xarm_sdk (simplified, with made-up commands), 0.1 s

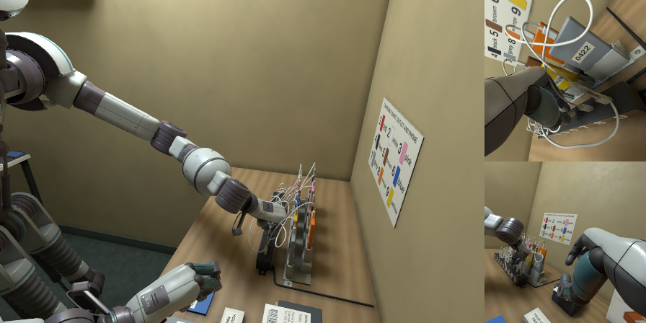R 583 -387 225, 49 52 -70, 76 15 64, 9, tips 24 37 133, 26 79 135, 8 54 93. L 800 -23 80, 12 47 -87, -99 4 -12, 0, tips 17 -43 154, 25 -65 155, 8 -55 84. Base. Camera 613 -795 718, 9 90 -44, 100 -9 2
right.set_servo_cartesian([582.6, -387.1, 225.1, 137.7, -18.5, 117.3])
right.set_gripper_position(67)
right.move_thumb(23.9, 37.1, 133.3)
right.move_index(26.0, 79.5, 134.9)
right.move_middle(8.5, 54.4, 92.9)
left.set_servo_cartesian([800.2, -23.2, 79.8, -172.4, 28.2, -88.9])
left.set_gripper_position(0)
left.move_thumb(16.6, -42.7, 154.3)
left.move_index(25.0, -64.6, 155.0)
left.move_middle(8.3, -54.9, 84.2)
base.move(0.0, 0.0, 0.0)

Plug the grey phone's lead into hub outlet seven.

right.set_servo_cartesian([582.9, -387.7, 224.6, 137.7, -18.6, 117.3])
right.set_gripper_position(63)
right.move_thumb(23.9, 37.5, 133.3)
right.move_index(25.9, 79.4, 134.8)
right.move_middle(8.4, 54.0, 93.4)
left.set_servo_cartesian([798.2, -29.0, 76.0, -169.2, 34.3, -87.2])
left.move_thumb(21.6, -53.2, 151.8)
left.move_index(26.3, -56.4, 153.0)
left.move_middle(8.2, -54.9, 84.3)
base.move(0.1, 0.0, 0.0)
